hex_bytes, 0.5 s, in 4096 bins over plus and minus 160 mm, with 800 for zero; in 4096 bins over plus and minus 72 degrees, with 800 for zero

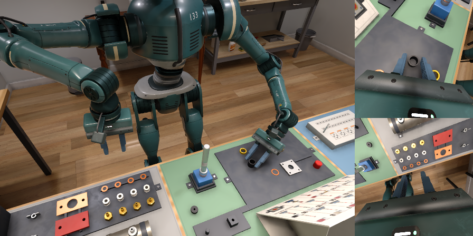R -176 472 389, -5 100 -1, -96 -5 -27, 36. L 297 705 515, -56 71 -43, -60 1 80, 37. Base. Camera 1539, 0 68 74, 100 0 0

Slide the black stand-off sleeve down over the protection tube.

800800800800800800AD47D180882E800800800CD9800800800
